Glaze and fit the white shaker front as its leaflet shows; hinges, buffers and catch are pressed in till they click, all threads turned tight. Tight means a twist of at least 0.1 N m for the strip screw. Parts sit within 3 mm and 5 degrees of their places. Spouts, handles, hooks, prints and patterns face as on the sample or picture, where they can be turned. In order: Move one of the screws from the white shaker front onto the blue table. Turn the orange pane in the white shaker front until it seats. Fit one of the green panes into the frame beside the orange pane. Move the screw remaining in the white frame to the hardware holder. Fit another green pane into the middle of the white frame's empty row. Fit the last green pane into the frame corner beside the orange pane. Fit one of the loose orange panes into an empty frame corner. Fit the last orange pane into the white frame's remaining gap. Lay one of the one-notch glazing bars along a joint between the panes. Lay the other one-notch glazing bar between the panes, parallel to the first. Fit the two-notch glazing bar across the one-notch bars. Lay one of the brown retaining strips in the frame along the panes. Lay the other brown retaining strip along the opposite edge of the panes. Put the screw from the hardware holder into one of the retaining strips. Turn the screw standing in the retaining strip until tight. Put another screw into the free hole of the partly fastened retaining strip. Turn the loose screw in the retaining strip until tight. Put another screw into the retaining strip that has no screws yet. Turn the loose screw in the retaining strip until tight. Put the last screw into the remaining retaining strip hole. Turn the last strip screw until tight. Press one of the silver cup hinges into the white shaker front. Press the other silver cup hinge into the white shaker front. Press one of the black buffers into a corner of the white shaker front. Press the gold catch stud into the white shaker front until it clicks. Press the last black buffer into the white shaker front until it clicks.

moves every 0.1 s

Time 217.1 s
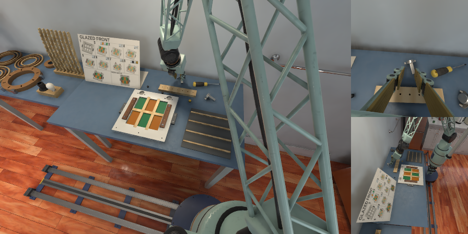C556 R507662444516586548595500469038e515489345

R512500507503489499500
R512499507503491499500
R510503506502493499500
R506508504502495500500
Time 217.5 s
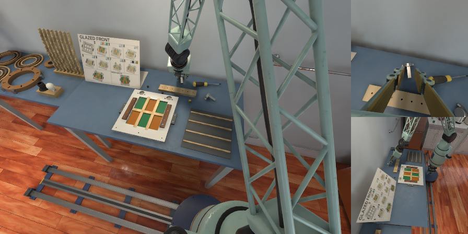C556 R513663447509584553599500483038e521488347

R502509502501497500500
R500505501
R500501500
hold
hold
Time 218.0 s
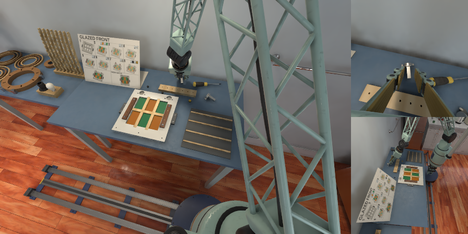C556 R513665447508584554599500485038e522490348

R500507501500501500500
R500515503500502500500
R499518503500502500500
R499514501
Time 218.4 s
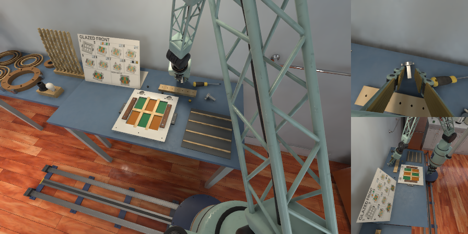C556 R513670448509584553599500483038e520494351

R500510500
R500508500
R500504500
hold
